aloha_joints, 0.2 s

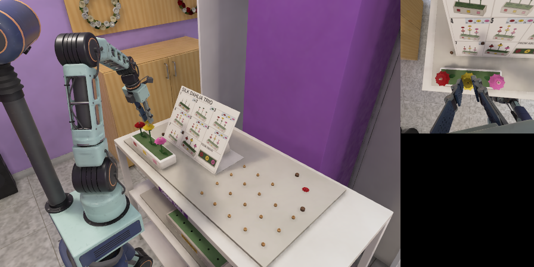R joints -48 12 -4 108 -9 47 35, 401 321 214, 24 6 -97, 26 -97 0, 26. Torso joints 373. Base. Camera -136 -698 819, 55 65 -53, 75 -66 -4
[-0.843, 0.209, -0.064, 1.891, -0.155, 0.825, 0.612, 0.18, 0.373, 0.000, 0.000, 0.000]

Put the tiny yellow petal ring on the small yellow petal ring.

[-0.843, 0.216, -0.064, 1.902, -0.156, 0.806, 0.615, 0.15, 0.373, 0.000, 0.000, 0.000]
